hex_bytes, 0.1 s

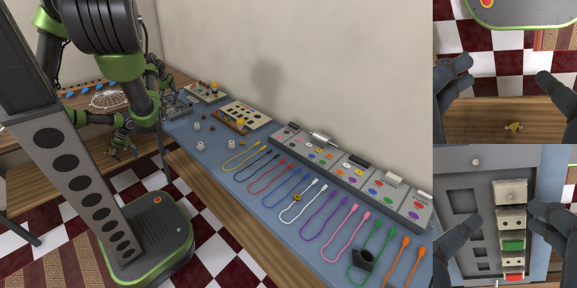R -261 539 980, -2 100 -2, -75 -2 -66, 50, tips 0 -34 145, 12 33 147, -12 34 147. L -506 788 801, 0 100 0, -84 0 -54, 69, tips 0 44 145, 12 -42 147, -12 -42 147. Base. Camera 1413, 0 65 76, 100 0 0

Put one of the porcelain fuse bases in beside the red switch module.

93F7E67FE7FC7FF7CE99B800800800800800800800800800800800800800800800718800800800800800800800800800800800800
